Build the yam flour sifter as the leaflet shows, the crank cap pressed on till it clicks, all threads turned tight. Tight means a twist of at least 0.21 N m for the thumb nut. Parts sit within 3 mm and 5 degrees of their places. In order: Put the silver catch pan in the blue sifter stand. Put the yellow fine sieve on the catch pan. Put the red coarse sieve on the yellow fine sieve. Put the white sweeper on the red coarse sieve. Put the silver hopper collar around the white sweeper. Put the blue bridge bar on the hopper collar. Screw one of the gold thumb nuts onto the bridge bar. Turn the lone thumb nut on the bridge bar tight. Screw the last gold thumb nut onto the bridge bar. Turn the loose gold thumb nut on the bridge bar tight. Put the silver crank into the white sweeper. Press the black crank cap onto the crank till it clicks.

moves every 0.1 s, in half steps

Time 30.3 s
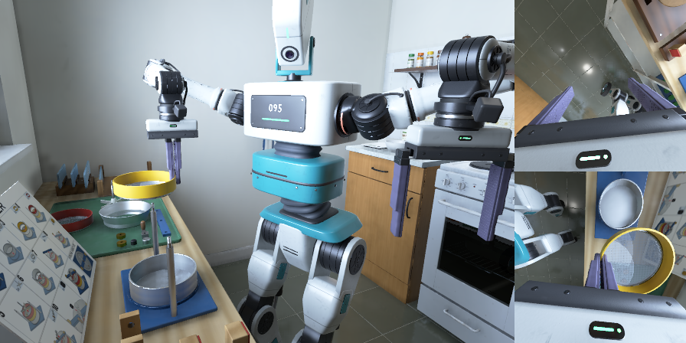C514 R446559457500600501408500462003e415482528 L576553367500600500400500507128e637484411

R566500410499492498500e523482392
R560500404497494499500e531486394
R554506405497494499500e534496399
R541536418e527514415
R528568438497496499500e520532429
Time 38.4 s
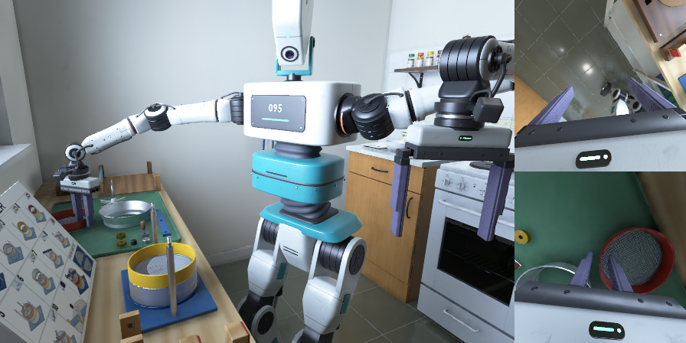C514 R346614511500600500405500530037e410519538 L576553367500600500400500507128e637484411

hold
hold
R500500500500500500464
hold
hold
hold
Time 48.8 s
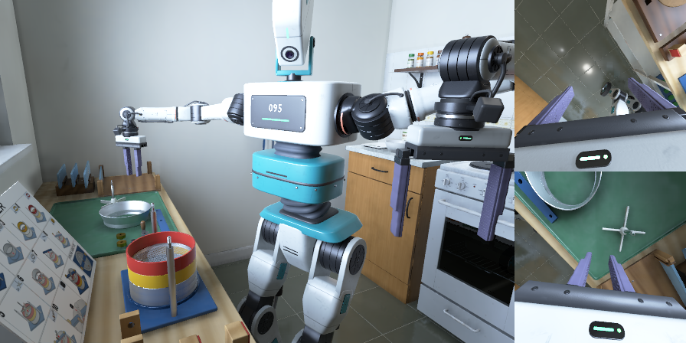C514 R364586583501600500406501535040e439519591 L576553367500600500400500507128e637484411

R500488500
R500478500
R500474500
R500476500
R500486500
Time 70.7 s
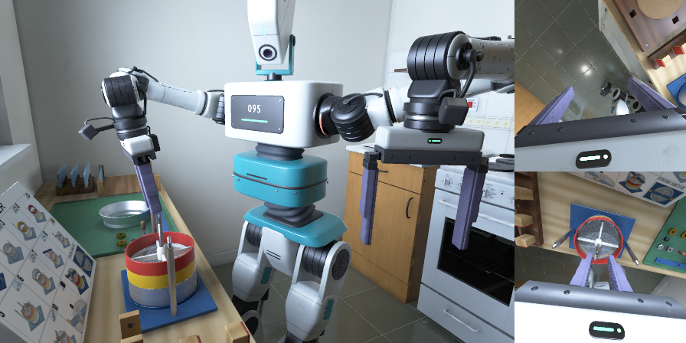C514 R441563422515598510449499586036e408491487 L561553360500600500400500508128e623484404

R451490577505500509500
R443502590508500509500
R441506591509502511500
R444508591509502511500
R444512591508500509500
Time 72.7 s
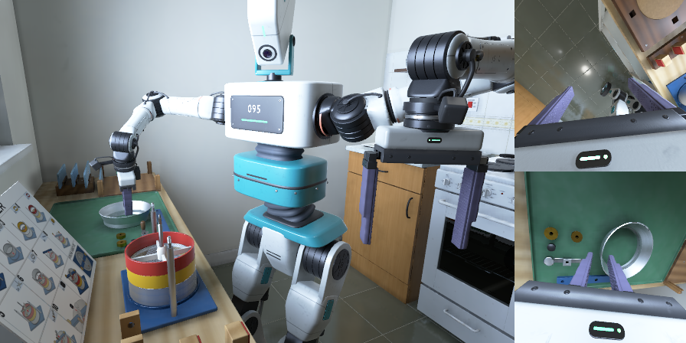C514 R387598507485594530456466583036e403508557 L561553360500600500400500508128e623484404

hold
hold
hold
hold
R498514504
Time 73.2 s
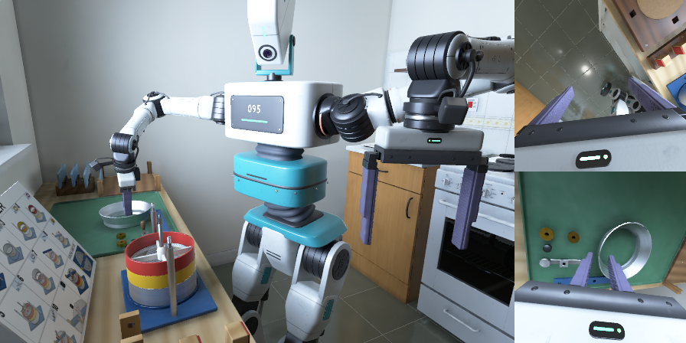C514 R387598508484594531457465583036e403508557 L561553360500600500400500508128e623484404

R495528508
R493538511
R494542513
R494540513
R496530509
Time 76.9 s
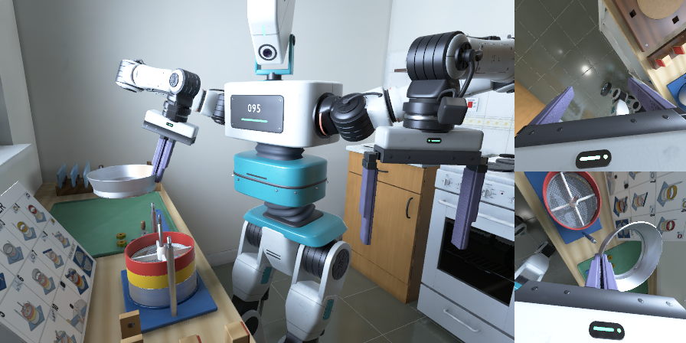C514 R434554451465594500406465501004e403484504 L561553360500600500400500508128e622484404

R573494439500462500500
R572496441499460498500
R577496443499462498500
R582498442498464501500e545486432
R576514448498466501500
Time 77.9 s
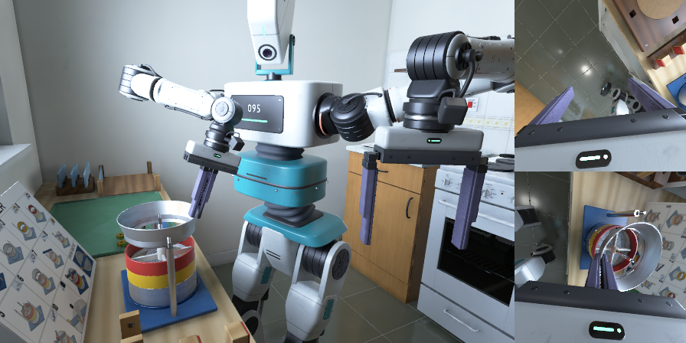C514 R462573430469594484416466458004e418491473 L561553360500600500400500508128e623484404

R499528503
R498508501
hold
hold
R498508501501500502500
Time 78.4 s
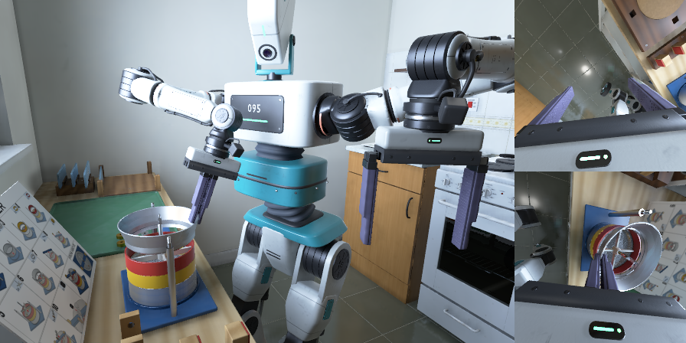C514 R462575430469594484416466458004e418493473 L561553360500600500400500508128e623484404

R497518499
R497520499
R500516500
R500516500
R500514500
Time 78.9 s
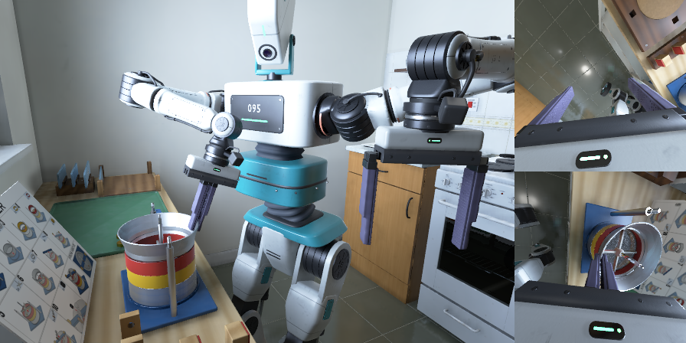C514 R462580430469594485416465458004e418495472 L561553360500600500400500508128e623484404

R500508500
hold
hold
R503500501
hold
R504500502
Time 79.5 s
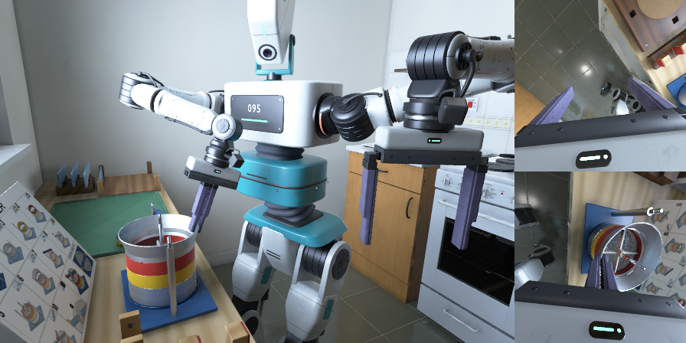C514 R462581430469594485416465458004e418496471 L561553360500600500400500508128e623484404

R504500502
hold
hold
hold
R500500500500500500533
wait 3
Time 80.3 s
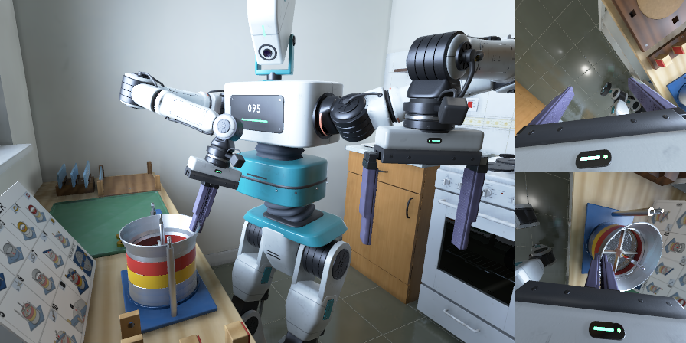C514 R462581430469594485416465458004e418496471 L561553360500600500400500508128e623484404

hold
hold
hold
hold
R504488502
R510470505
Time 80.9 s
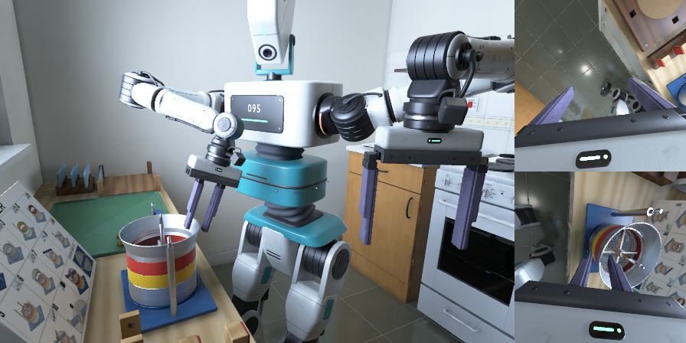C514 R463580431469594485416465458037e418495471 L561553360500600500400500508128e623484404

R507450503501500497500
R492436495505500492500
R469432484508500483500
R446438474513500475500
R431454468514500470500
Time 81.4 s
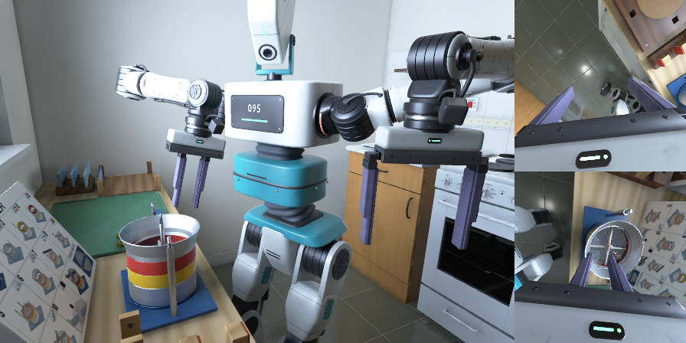C514 R456562427483598491412481456037e412490481 L561553360500600500400500508128e623484404

R426476464516500469500
R439506470514500473500
R462538481508500483500
R483562492
R493574497
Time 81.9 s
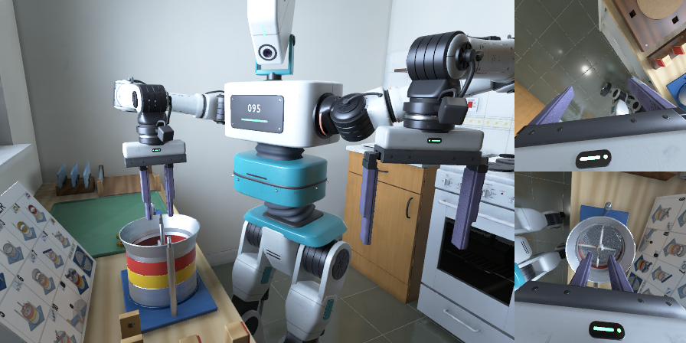C514 R444570421500600500410500456037e406500486 L561553360500600500400500508128e623484404

R499570498
R500558500
R501538502
hold
R500502500500500500500
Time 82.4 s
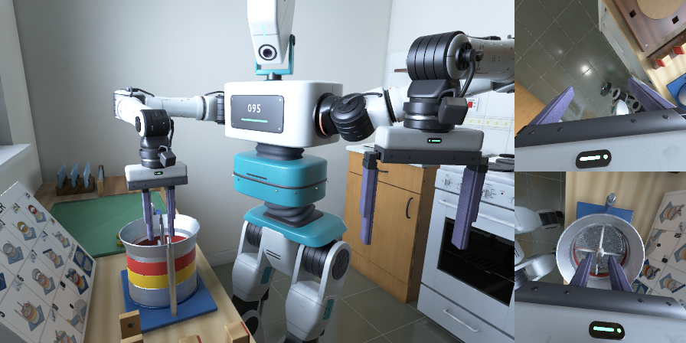C514 R444581422500600500410500455037e406506486 L561553360500600500400500508128e623484404

hold
hold
R500500500500500500464
hold
hold
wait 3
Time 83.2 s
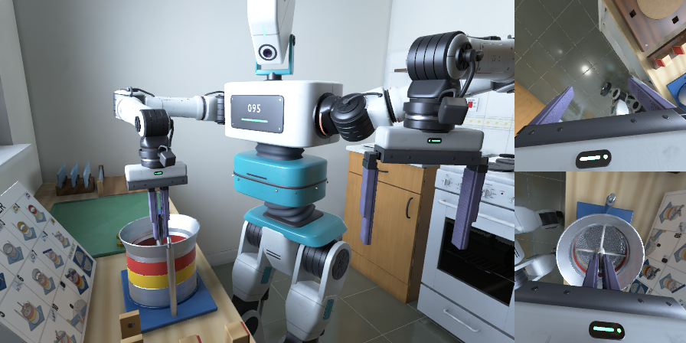C514 R444581421500600500410500455009e406506486 L561553360500600500400500508128e623484404

hold
hold
hold
hold
R500500500500500500527
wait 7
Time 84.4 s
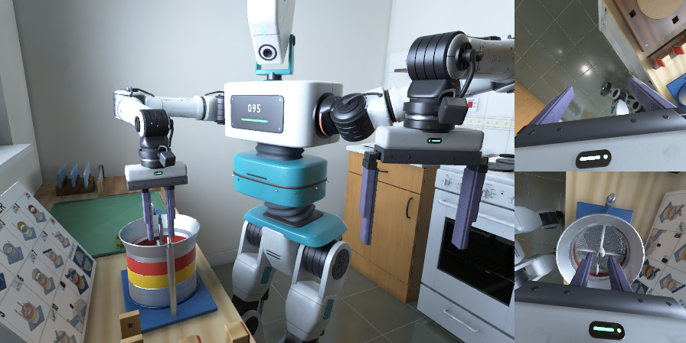C514 R444581421500600500410500455036e406506486 L561553360500600500400500508128e623484404

R500488500
R500466500
R500444500
R502426499e506454501
R492426503e503456508
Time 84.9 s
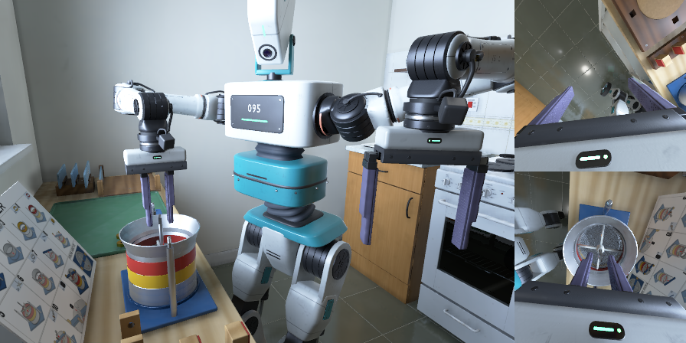C514 R444570421500600500410500455036e406500486 L561553360500600500400500508128e623484404

R477440509
R453468522
R426500536
R412522548
R409532551500502500500
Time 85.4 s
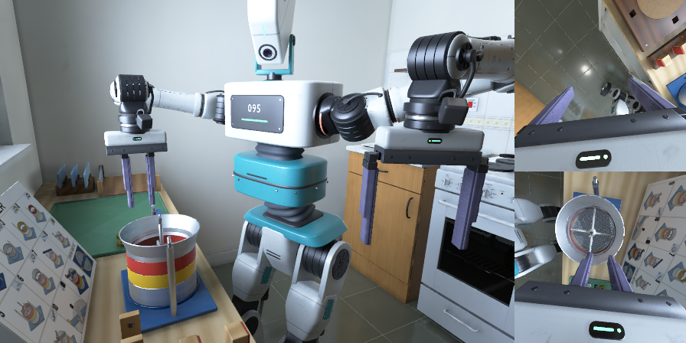C514 R432563427500600500410500455036e401498499 L561553360500600500400500508128e623484404

R414534555
R417536560
R423538566
R427538571
R434540576501502502500
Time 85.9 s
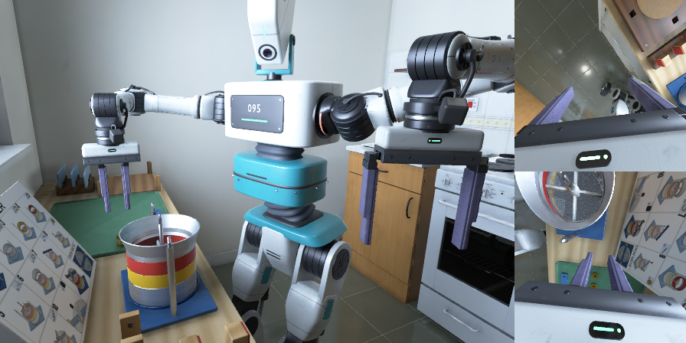C514 R407574446500600499410500456036e396505521 L561553360500600500400500508128e623484404

R442540581e501510582
R452542586
R463540591500502500500
R475542596
R483542598
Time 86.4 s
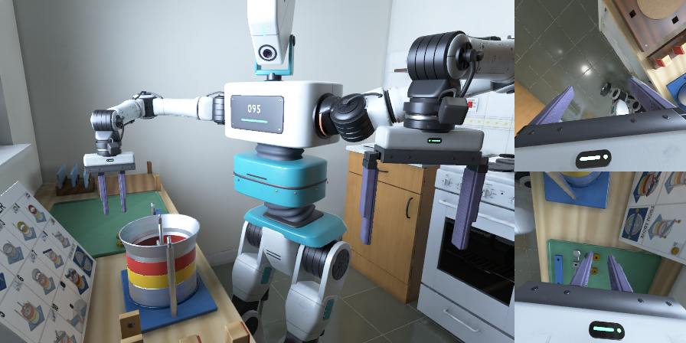C514 R395585470500600499409499458036e398509545 L561553360500600500400500508128e623484404

R494542597
R504540598502502499500
R514538599
R520538601
R528536598
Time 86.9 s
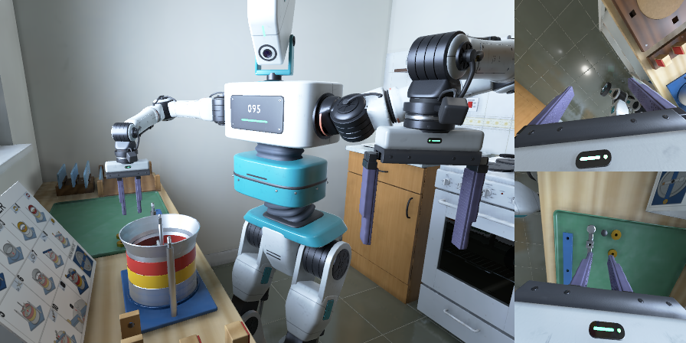C514 R397596497500600499409500458036e410512570 L561553360500600500400500508128e623484404

R533534595
R539536593
R541538590500502500500
R537536576e561492549
R528530553e543496532
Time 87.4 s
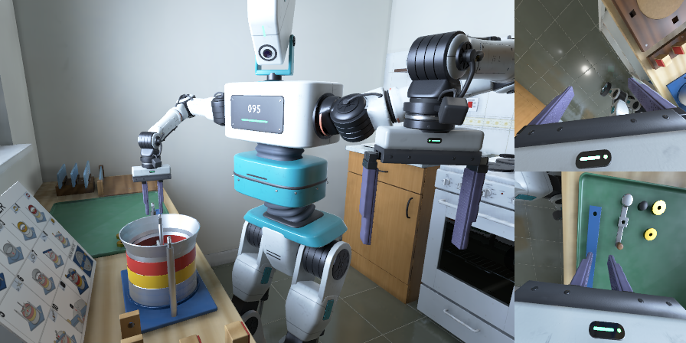C514 R406605520500600499409499459036e429510588 L561553360500600500400500508128e623484404

R517518532
R508508514502500499500
hold
hold
hold
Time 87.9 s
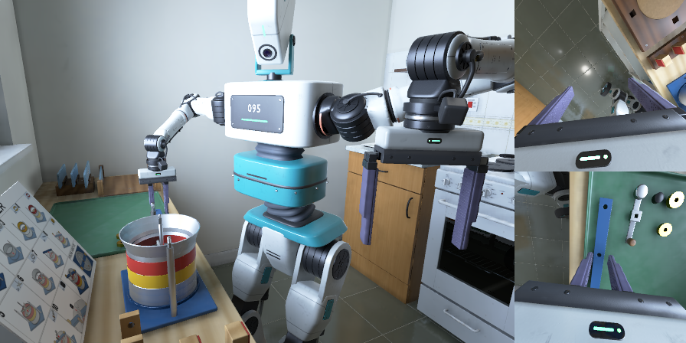C514 R409608525500600500409500459036e432510590 L561553360500600500400500508128e623484404

R501516502
R501534502500498500500
R503542501500496500500
R503536501
R501520502
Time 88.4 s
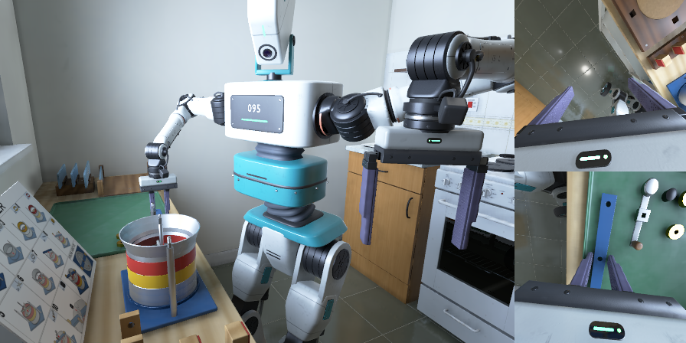C514 R410616526500600500409500458036e428510588 L561553360500600500400500508128e623484404

R501506502
hold
hold
R500500500500500500464
hold
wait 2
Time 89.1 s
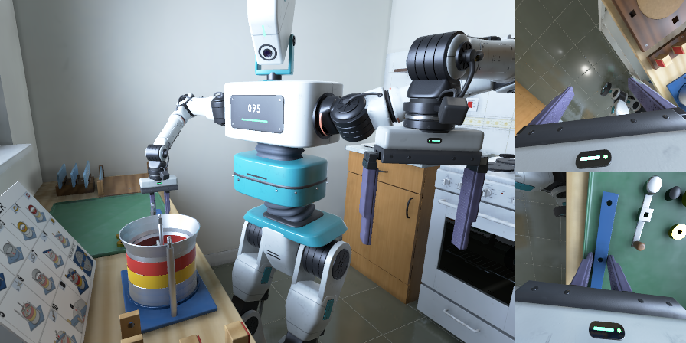C514 R410617526500600500409500458028e428510587 L561553360500600500400500508128e623484404

hold
hold
R500496500
R498478497
R495458491
R486444473
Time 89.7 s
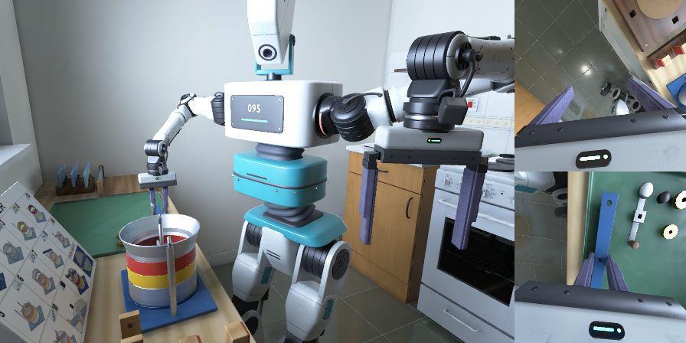C514 R409611525500600500409500458028e429510588 L561553360500600500400500508128e623484404

R472438451
R463444429
R459452415
R461456407500498500500
R464456404
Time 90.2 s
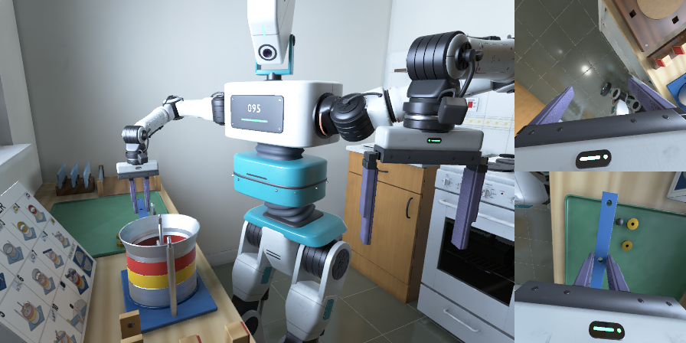C514 R399597503501600500410501457028e416512577 L561553360500600500400500508128e623484404

R471456403
R477456402e444490417 Le500500500
R484454402
R491450402
R501450403498498501500
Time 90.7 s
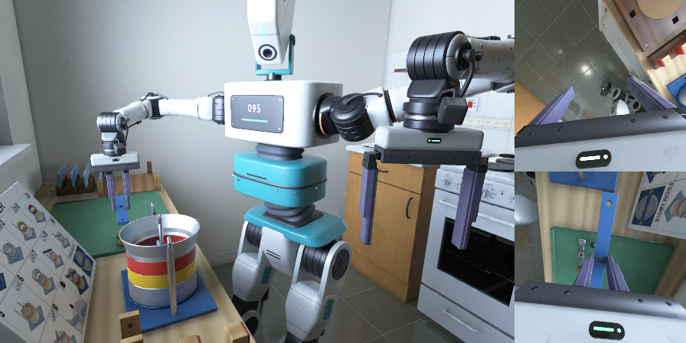C514 R395586479501600501410501457028e401510553 L561553360500600500400500508128e623484404

R510448402
R522450406
R531450410
R542452413e492472411
R553458415
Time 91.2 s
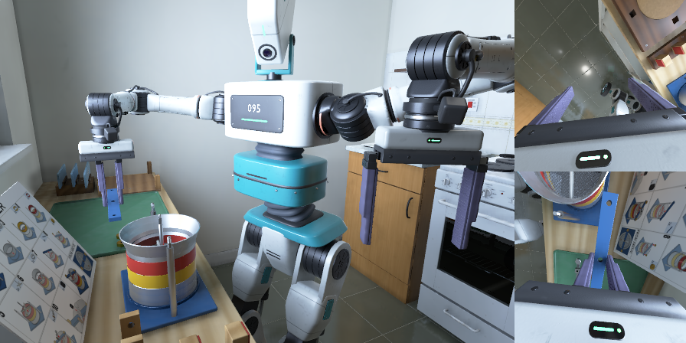C514 R403571452500600500410500456028e396504529 L561553360500600500400500508128e623484404

R564466421
R574474426
R580478427
R584478431
R589480438500498500500e524478421
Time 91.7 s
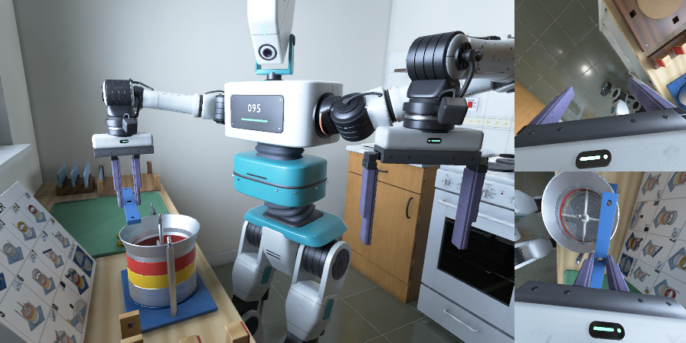C514 R424565432500600500410500456028e399500505 L561553360500600500400500508128e622483404

R592482448
R589486454
R580494458
R553514472
R525530487
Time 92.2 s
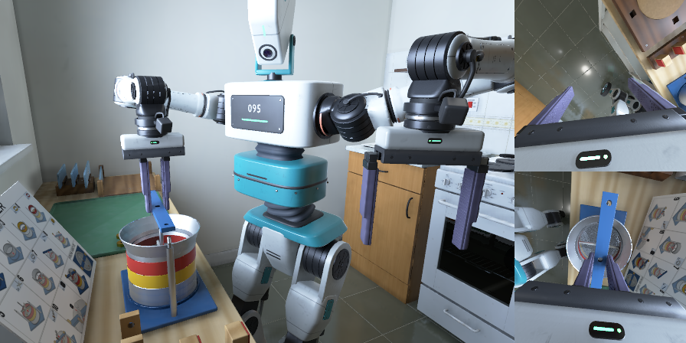C514 R444565421499600501410500456028e406497487 L561553360500600500400500508128e622484404

R508524497
hold
R500500500
hold
hold
R500508500499500498500
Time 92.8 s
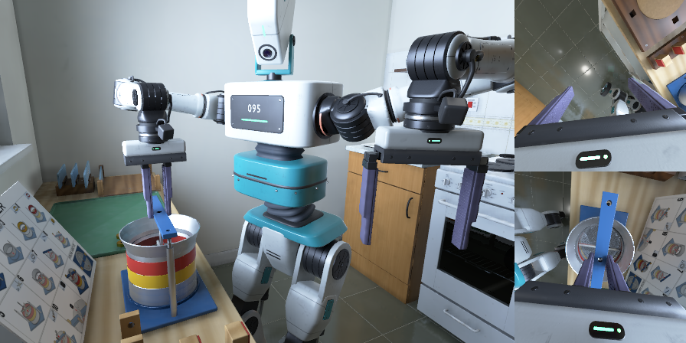C514 R444567421500600500410500456028e406499486 L561553360500600500400500508128e623484404

R500518500
R498520501
R498518501
R500512500
R501504497
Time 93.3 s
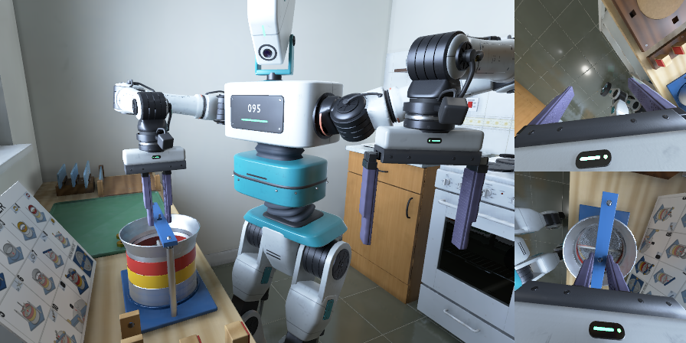C514 R444572421500600500410500456028e406501486 L561553360500600500400500508128e623484404

R501500497500498500500
R501500502
R499500503
hold
R500500500500502500500
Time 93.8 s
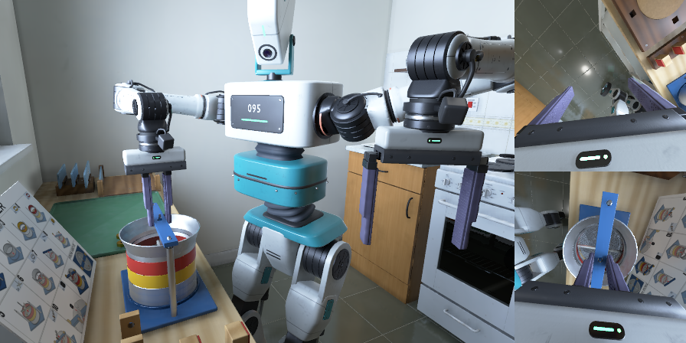C514 R444572421501600500411500455028e406501486 L561553360500600500400500508128e623484404

R499502498
R500508500
R500512500
R500510500
hold
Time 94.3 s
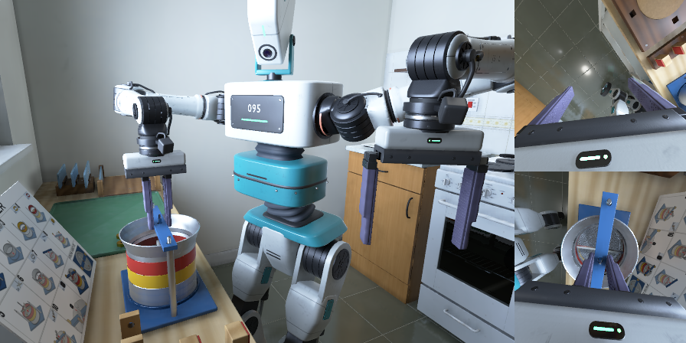C514 R444574421500600500410500456028e406502486 L561553360500600500400500508128e623484404

hold
R500502500500498500517
hold
hold
R500502500500500500500
hold
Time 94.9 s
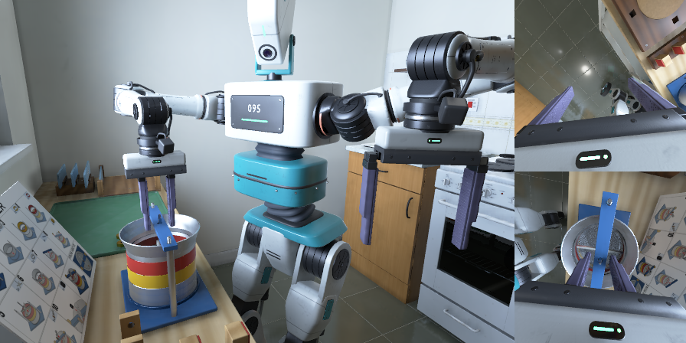C514 R444574421500600500411500455045e406503486 L561553360500600500400500508128e623484404

hold
R500488500
R500466500
R497446502
R493438507
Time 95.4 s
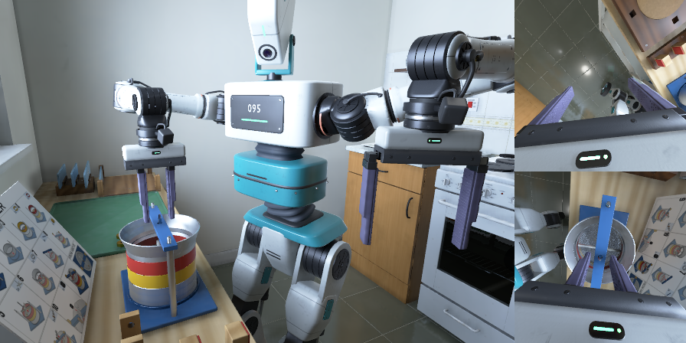C514 R444568421500600500411500455045e406499487 L561553360500600500400500508128e623484404

R483450518500494500500
R469476533500482500500
R455498549500470500500
R443506564502464499500
R435508571502462499500
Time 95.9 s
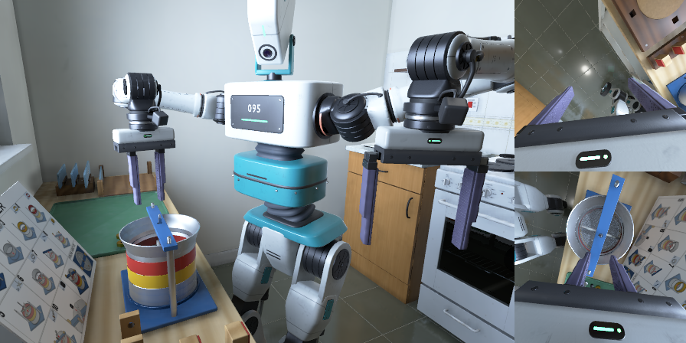C514 R436562430500600499419500441045e400498500 L561553360500600500400500508128e623484404

R434510572501462502500e477506587
R434522572501462502500
R434538569502464499500
R438556567502466499500
R442568562501468502500
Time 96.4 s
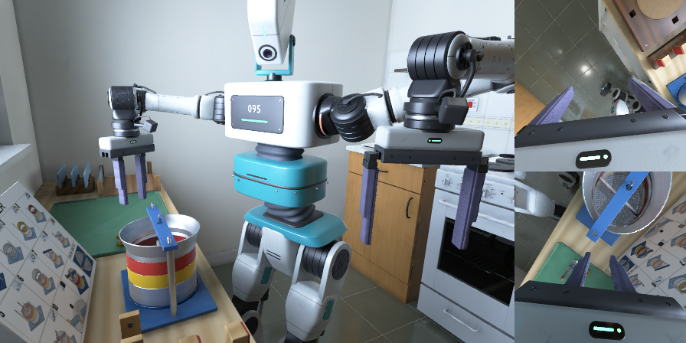C514 R416570451501600499447500415045e396504524 L561553360500600500400500508128e623484404

R447576559501468502500
R446578557501468502500
R446578557501468502500
R447576559500470500500
R447576559500470500500
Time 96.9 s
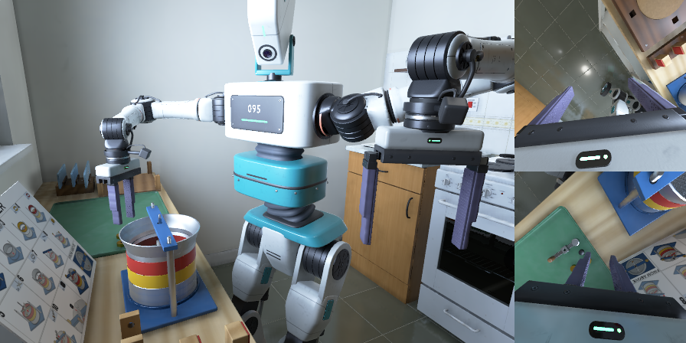C514 R402591467501600500474500403045e397513541 L561553360500600500400500508128e623484404

R446576557501470502500e512514542
R453566550501474502500e510508531
R467548537500480500500
R479528523500488500500
R491510508
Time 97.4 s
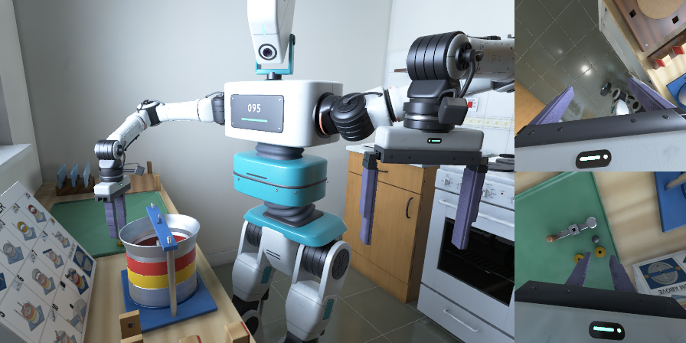C514 R391606478501600500495500400045e400516549 L561553360500600500400500508128e623483404

R498502501
hold
hold
R506518499
R513538499
